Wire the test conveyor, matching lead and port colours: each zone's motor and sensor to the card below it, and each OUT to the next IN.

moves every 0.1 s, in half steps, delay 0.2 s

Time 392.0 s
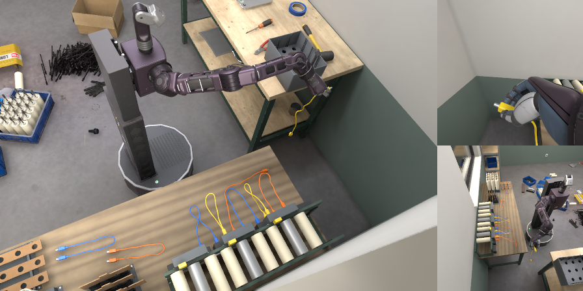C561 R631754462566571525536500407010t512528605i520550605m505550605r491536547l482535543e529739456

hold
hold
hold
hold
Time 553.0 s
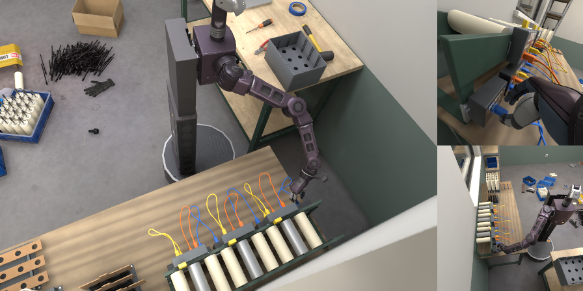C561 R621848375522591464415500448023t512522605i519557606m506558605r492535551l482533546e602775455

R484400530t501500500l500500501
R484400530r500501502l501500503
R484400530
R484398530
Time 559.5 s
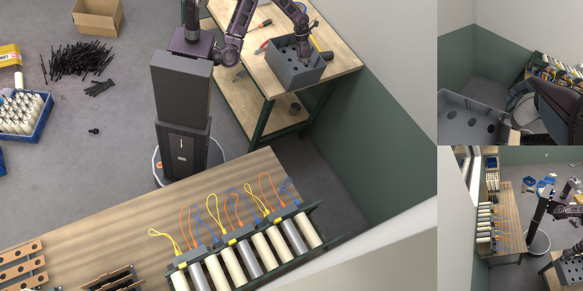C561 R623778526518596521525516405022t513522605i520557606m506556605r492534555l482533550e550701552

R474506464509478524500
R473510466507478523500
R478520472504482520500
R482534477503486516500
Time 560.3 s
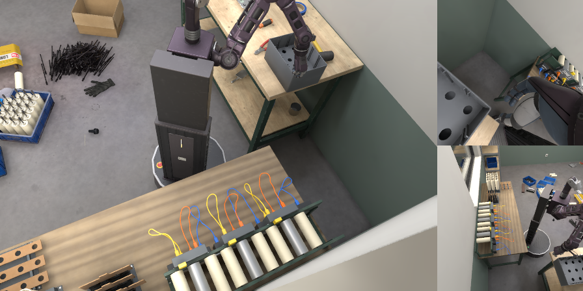C561 R614787515485594531541534415022t513522605i520557606m506556605r492534555l482533550e561690529

hold
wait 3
R499500504
hold
hold
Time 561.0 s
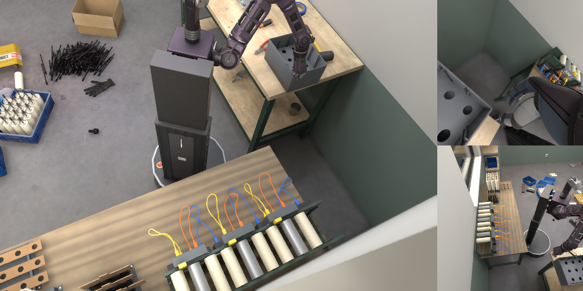C561 R614789515486594531541534415022t513522605i520557606m506556605r492534555l482533550e563691529

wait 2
Rt500497501i500504501m500502501r500500501
Rt500487502i499515502m500510502r500498510l500499503
Rt500476501i498524501m499521502r498507532l500500521
Rt500472498i498524498m498524501r497539545l497518538
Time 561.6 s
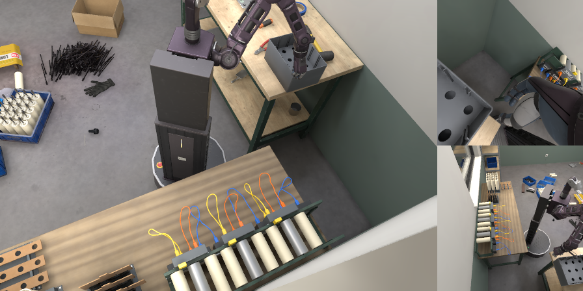C561 R614789515486594531541534415023t513522605i520557606m506556605r492534556l482533550e563691530

Rt500479497i498518497m498524498r496554535l494549534
Rr499544515l494553515
Rr501524500l496534499
Rr501511498l499514494
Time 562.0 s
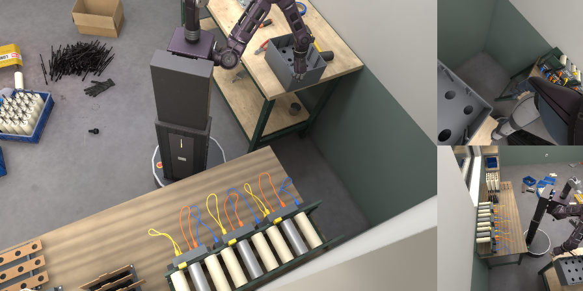C561 R614789515486594531541534415076t513494605i518584606m504582607r488564602l480550589e563691530

Rl500506497
hold
hold
hold
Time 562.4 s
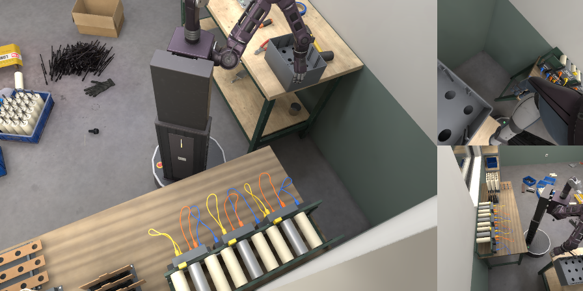C561 R614789515486594531541534415080t513490603i518589604m504590605r489589602l476585587e563691530

hold
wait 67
R512498508500498500500t500507501i500495501m500495500r500495500l500497502
R528498518500496500500t500516501i500485501m500488500r500488500l500491505
R544500527500492500500t500515501i500486501m500488500r500488500
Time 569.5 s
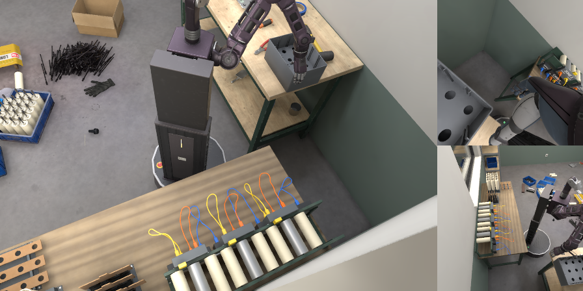C561 R615789516485594531541534415080t513490603i518589604m504590605r489590602l476588586e563691530

R555500532500490500500t500512500i500488500m500488500r500488500l501491504
R564498537500490500500t500505500i500496500m500490500r500495500l501491502
R569498541500490500500t500503500i500496500m500495500r500495500l500496501
R563500539501490498500t500503500i500499500m500501500r500496500l500496500
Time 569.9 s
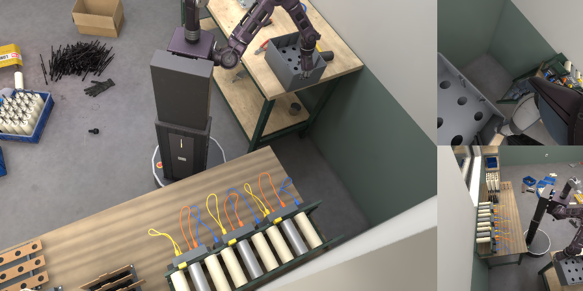C561 R624789521483594530546534418055t513506605i517572605m504575605r489575602l477578591e568695531

R555500532501490498500t500510500i500496500m500500499r500496500
R541498524501492498500t500501500i500500499m500499500
R528498518t500509499i500495500m500495500
R514498509500498500500t500496500i500501500m500498500
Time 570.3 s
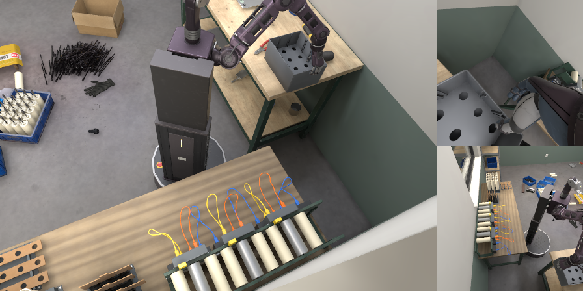C561 R638789529481594528552534421044t513513605i517569605m504572605r489571602l477572591e576702532

Rt500496500
hold
hold
R497498501
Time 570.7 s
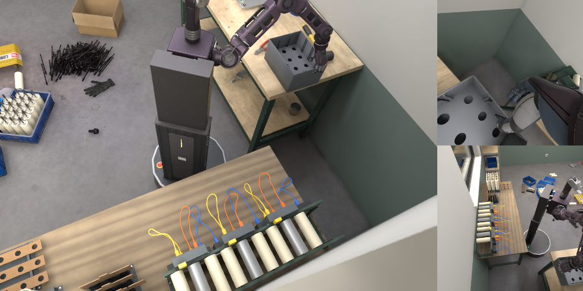C561 R640789530481594528552534422046t513511605i517569605m504570605r489570602l477572591e577703532

R497504501
R497516501
R498528499
R498538499
R498544499
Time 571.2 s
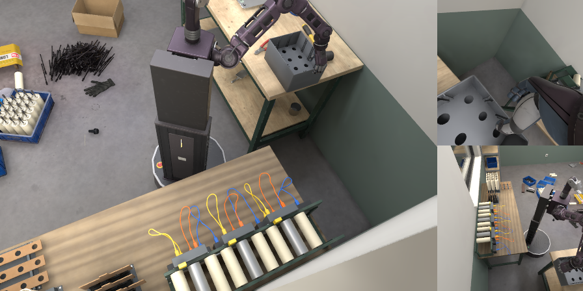C561 R640791530481594528552534422048t513509604i517570605m504570605r489570602l477572591e579705533

R497550501
R497550501
R497544501
R498536499
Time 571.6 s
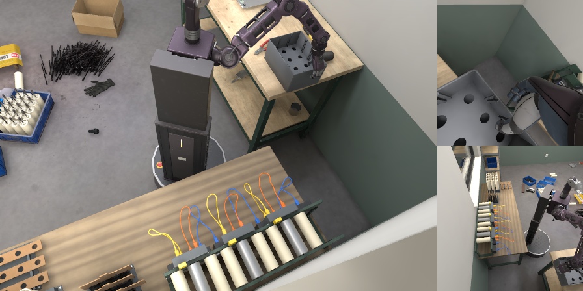C561 R640799530481594528552534422048t513509604i517570605m504570605r489570602l477572591e581709534

R498526499
R498516499
R498506499
hold
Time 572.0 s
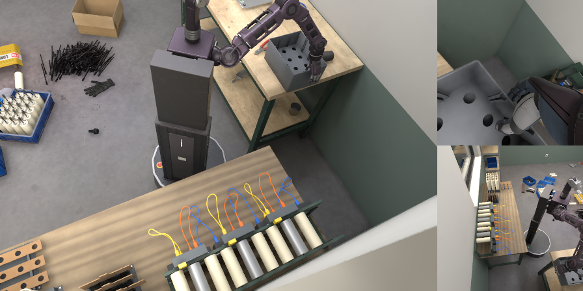C561 R640807531481594528552534422048t513509604i517570605m504570605r489570602l477572591e584713535

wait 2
Rt500505500i500495500m500495500r500495500l500494500
hold
Rt500505500i500495500r500495500l500494500
Rt500504500i500495500m500495500r500495500l500494500
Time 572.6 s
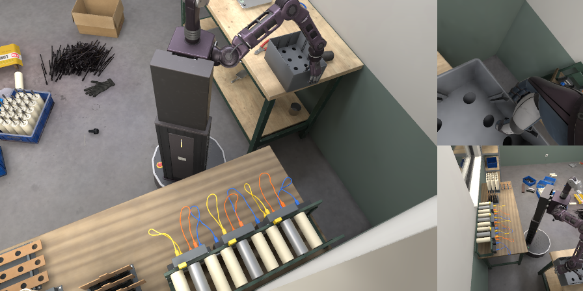C561 R640808531481594528552534422046t513510605i517569605m504569605r489570602l477570591e584714535

Rt500504500i500495500r500495500l500494500
Rt500504500i500495500m500496500r500495500l500495500
Rt500504500i500495500m500496500r500495500l500495500
Rt500504500i500495500m500496500r500495500l500495500
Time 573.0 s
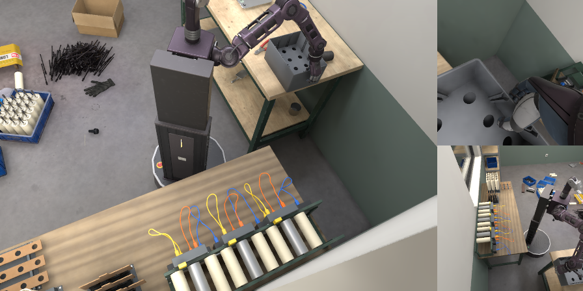C561 R640808531481594528552534422034t513516605i517562605m504563605r489563602l477562591e584714535

Rt500504500i500495500m500496500r500495500l500495500
Rt500505500i500495500m500496500r500495500l500495500
Rt500505500i500495500m500496500r500495500l500495500
Rt500505500i500495500m500496500r500495500l500495500
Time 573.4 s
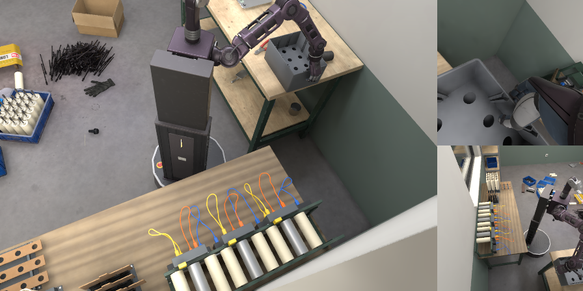C561 R640808531481594528552534422024t513520605i517556605m504558605r489557602l477556592e584714535

Rt500505500i500495500m500496500r500495500l500495500
Rt500505500i500494500m500496500r500495500l500495500
Rt500505500i500494500m500496500r500495500l500495500
Rt500505500i500499500m500496501r500495500l500496500
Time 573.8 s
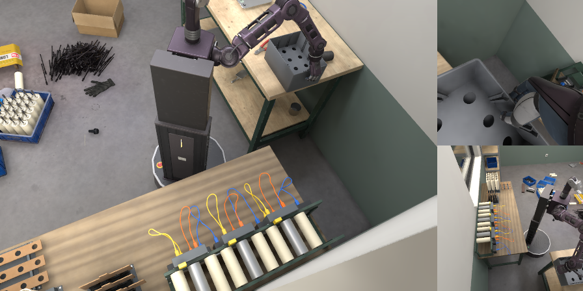C561 R640808531481594528552534422013t513526605i517550606m504553605r489551602l477550592e584714535

R497500501t500505500i500500499m500495500r500495500
Rt500501500m500495500r500496500
Rm500494499
Rt500508498i500495499m500498499l501499500
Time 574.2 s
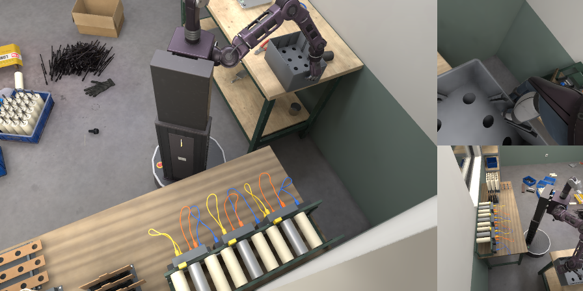C561 R640808530481594528552534422004t513531605i518549606m504547606r489544602l476544592e584714535

Rt502523490i499487495m500495497r501497498
Rt505535480i499481491m500492495r501495498
R498494499t506537476i499478489m500489494r501494497
R498482499t505535477
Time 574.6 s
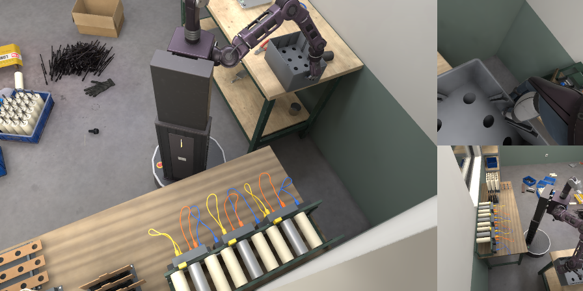C561 R640808531481594528552534422000t513534604i517548605m503546605r490543602l477543592e584714536

R496466499m502489494
R493450496
R482444486502502501500t504534478
R465446472504506501500m501487492
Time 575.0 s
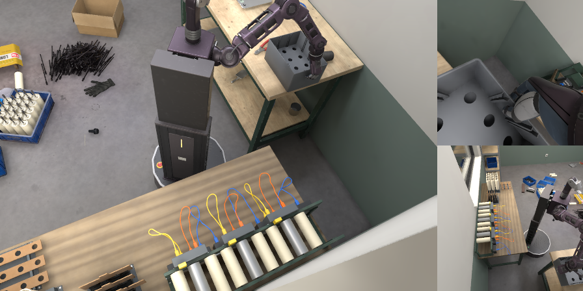C561 R641806531481594527553533422000t514535604i517548605m501546605r489542602l477543592e583712536

R447454457506508502500t502533479i499476488m500485492
R433470447508510502500
R428486443508510502500r500499500
R430494444508510502500i499476488m501489494r500501501
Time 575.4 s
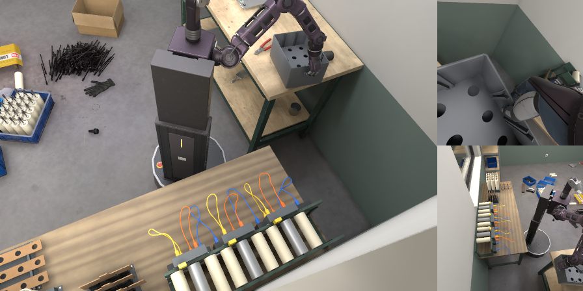C561 R635797526483595526550531419001t516536603i517550606m507548605r490539601l477543592e576704535

R435494447508510502500t500533479i499474487
R443494456508508502500
R453494464508506502500
R464494474508504501500
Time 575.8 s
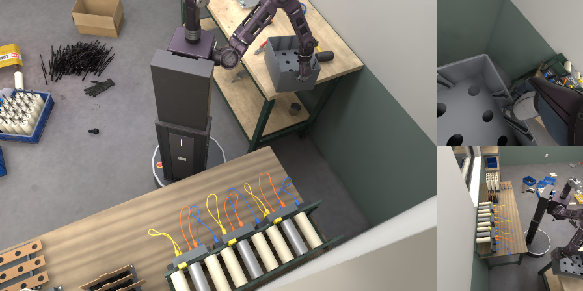C561 R621796515485595527545531416000t516536603i517550606m502546604r490539601l477543592e571697531

R476494482506504500500t499533479m502488494r500498499
R488494492
R494494498510500503500
R498492499512500502500t499533479i499474486r500499500
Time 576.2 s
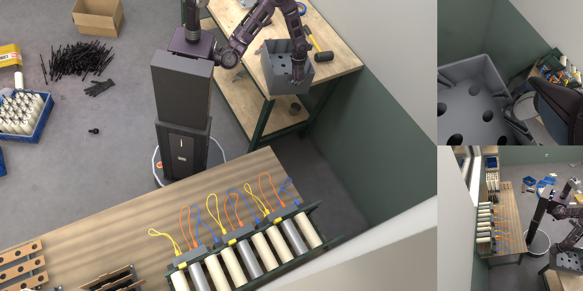C561 R614796509486595528542531415000t516536603i517550606m502546604r490539601l477543592e568694529

R497492497512500502500
R497492497512500502500
R496494499t498532480i499474487m504488494r500501500
hold
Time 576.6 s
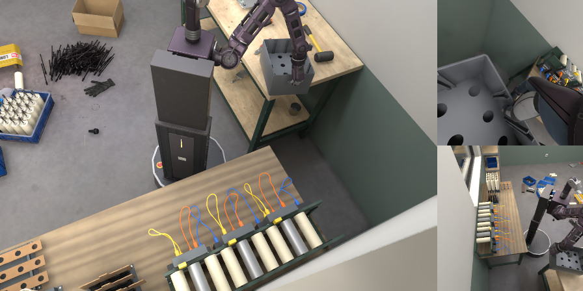C561 R613796509486595529541533415000t515536603i517550606m501545604r489539601l477543592e568694528

hold
Rt498532480i499473486m504487493r501498499 B501500497
B502501490
R498492499510500501500 B503502482
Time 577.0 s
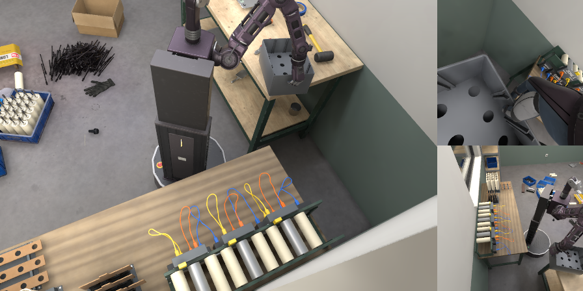C561 R613796509485594530541534415000t515536603i517550606m501546604r489540601l477543592e569693527

B504503474
Rt497532480r500499500 B506503466
R496494499 B507504459
B509504452
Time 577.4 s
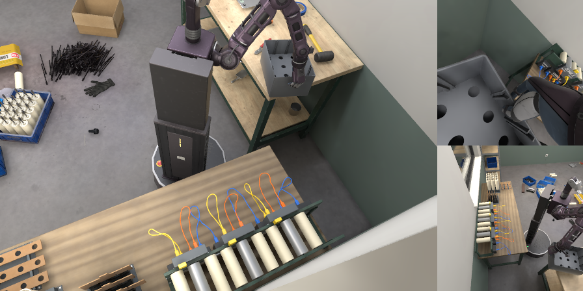C561 R614796503487594532537534413000t515536603i517550606m501546604r490540601l477543592e570693522

Rt496532480m504486492 B510505446
B511505439
B511506433
B512506429
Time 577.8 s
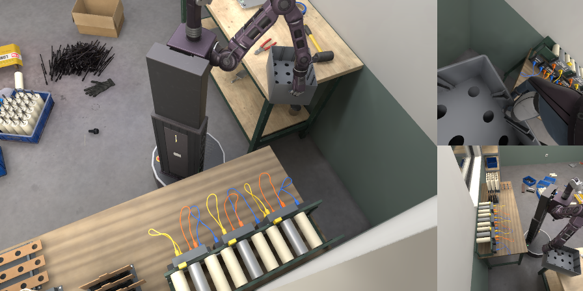C561 R614796491491594533526534410000t514536603i517550606m501546604r490540601l477543592e573693516

R496492499508500501500 B513507425
B514507421
B515507418
B515507416
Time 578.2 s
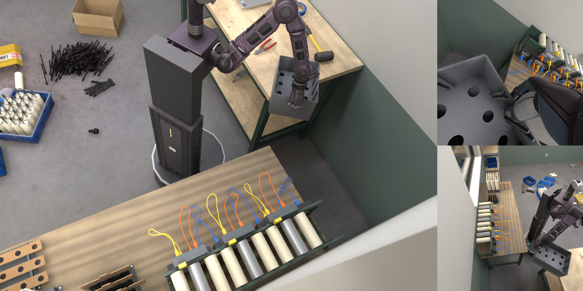C561 R610796471498594534507534406000t514536603i517550606m502546605r490540601l477543592e575693503

Rt495532480 B516507413
B516507412
B516508412
B515508412
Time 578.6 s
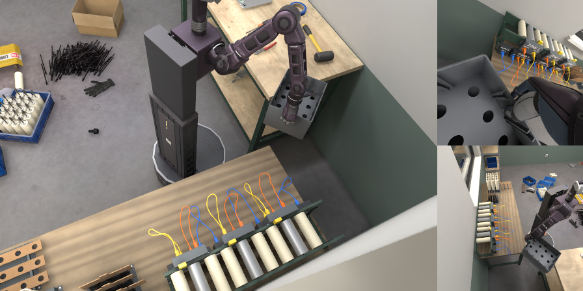C561 R600796448506594534484534407000t514536603i517550606m502546605r490540601l477543592e574693488

B515508413
B515507415
B515507417
B515507420
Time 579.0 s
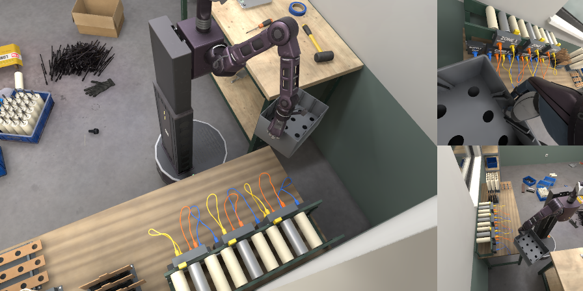C561 R584796428514594531461534414000t514536603i517550606m502546605r490540601l477543592e569693473

R499494502506500496500 B514507424
B513506429
B512505433
B511505438
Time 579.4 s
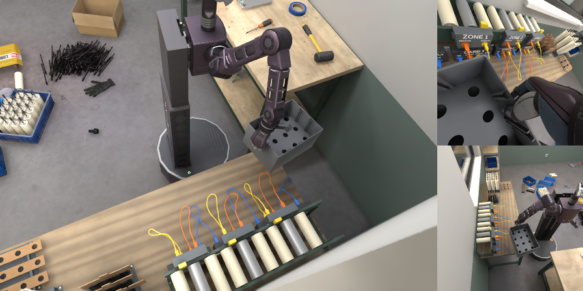C561 R566796413521594527443534426000t514536603i517550606m502546605r490540601l477543592e562693461

B509505444
B508505451
B507504458
Ri499472485 B506503466
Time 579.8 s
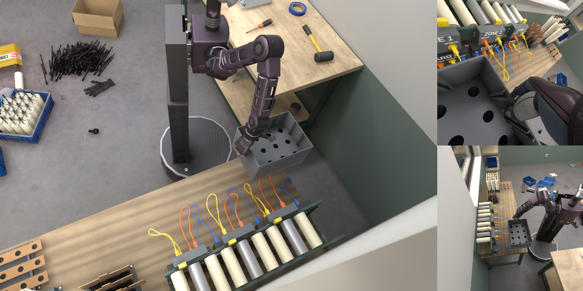C561 R550796404525594523430534437000t514536603i517550606m502546605r490540601l477543592e554693452

B505502473
B504502480
B502501488
hold
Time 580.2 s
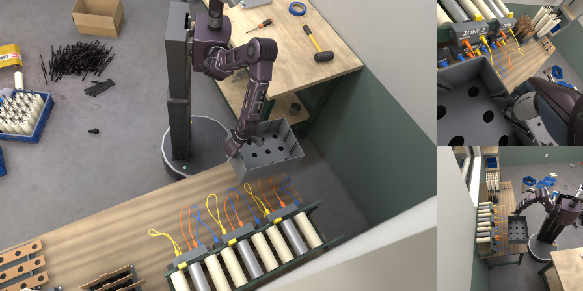C561 R540796401527594521424534445000t514536603i517550606m502546605r490540601l477543592e549693448

hold
hold
R498506508503498490500
R496520511503494490500
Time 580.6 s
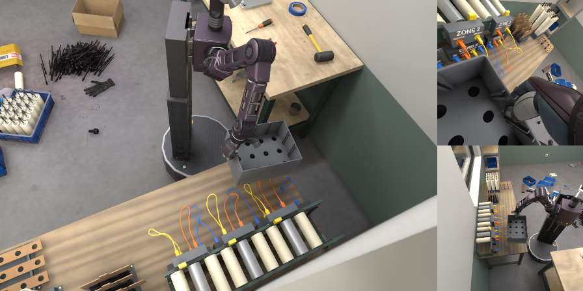C561 R537796401528594520423534447000t514536603i517550606m502546605r490540601l477543592e548693447

R495536515504492489500
R496548520504490489500
R494560523504488487500
R494570523504486487500
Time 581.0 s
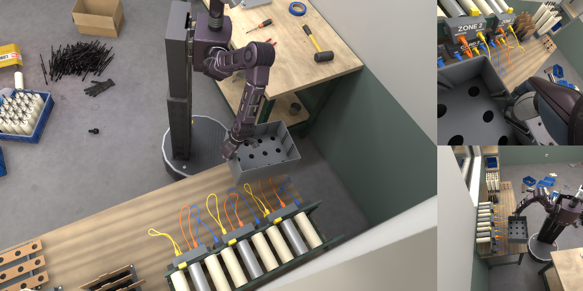C561 R537802402529593522426536444000t514536603i517550606m502546605r490540601l477543592e547696442

R496576518504490489500
R496578511503494490500
R498578506
R499578502
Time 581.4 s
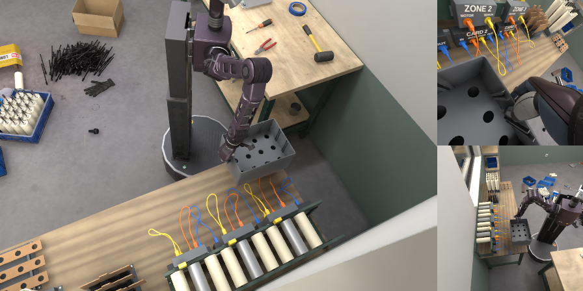C561 R537816406530592525431539439000t514536603i517550606m502546605r490540602l477543592e546704433

R503578499
R504572493
R516552471
R526528447r500499500
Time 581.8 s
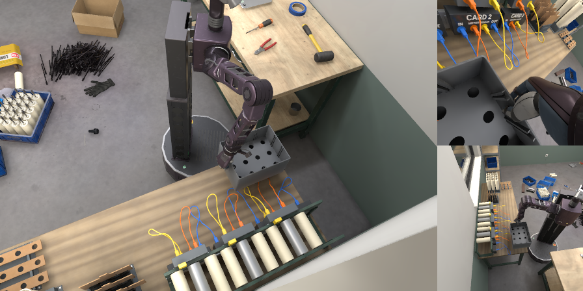C561 R537836406530592525432539438000t514535603i517550606m502546605r490541602l477543592e550724421

R532508435503500490500
R532498435
R529494444
R524492453
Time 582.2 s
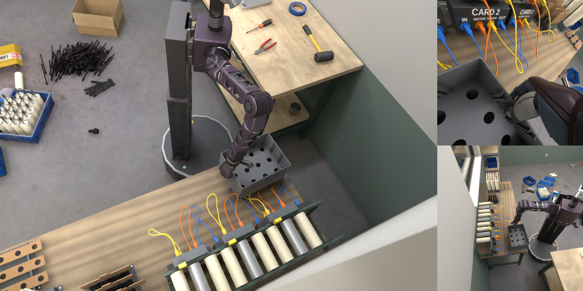C561 R541842397530592525432539438000t513535604i517549606m502547605r489542602l477543592e551729419

R517494468
R511494478
R506494489
hold
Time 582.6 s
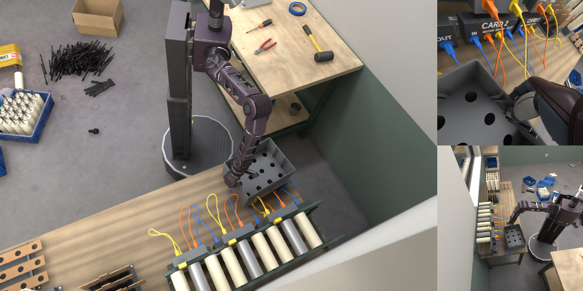C561 R546843387530592526433539437000t512535604i517548605m502547605r489542602l477543592e551731418

R500492500
hold
hold
hold
R501494496502506492500
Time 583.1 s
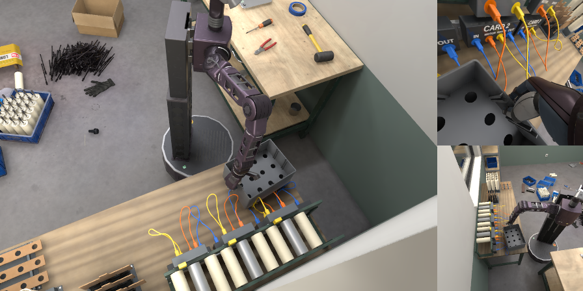C561 R547843386530592525433539437000t512535604i517548605m502547605r489543602l477543592e551732418

R502494492504512493500
R504494487504516493500
R507492485504518493500t498533481i499475486m502486493r501495498
R506492483502522492500e516518503
R508492482502522492500m501487493e518520504
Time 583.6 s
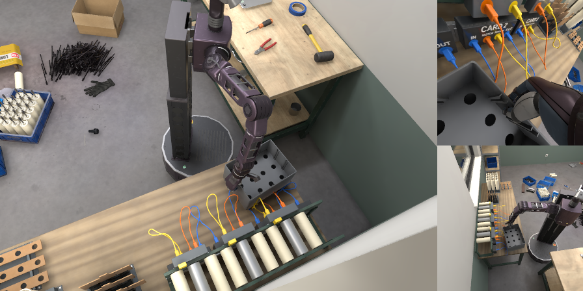C561 R547843384532592523428539442000t512534604i517547605m502547605r489544603l477543592e552733418

R510492482502522492500i499477487m496491496e501514496
R507492484502520492500e487506489
R502492486502516492500t501533481r502489495l501498499e483506486
R502494488502514492500t503532481m499487494e483506486
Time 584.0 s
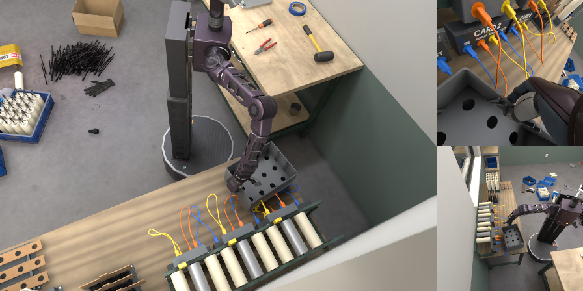C561 R549843381534592519422539452000t510534604i517546605m508548605r488547604l477544592e557736420

Re483500488
Rt504533481m501486493e479496487
Re481496487
Rt505533481i499479488m500488494l500499500e479496487
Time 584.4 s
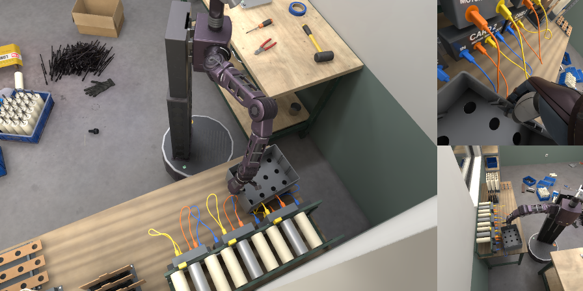C561 R550843378535592516418539458000t508534604i517545605m503548606r487548604l476544591e558738421

Rm496491496e481496487
Re481496487
Rt505533481m497489495l501498499e479494487
Rt506533481m499488494e476496484
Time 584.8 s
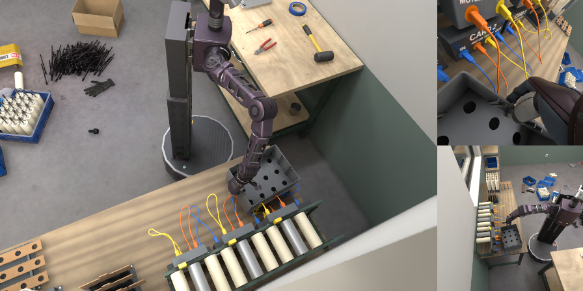C561 R550843378535592516418539458000t509534604i517545605m507547605r487548604l476544592e558738421

Re481496487
Rm500487493r504488495e481496487
Re481496487
hold
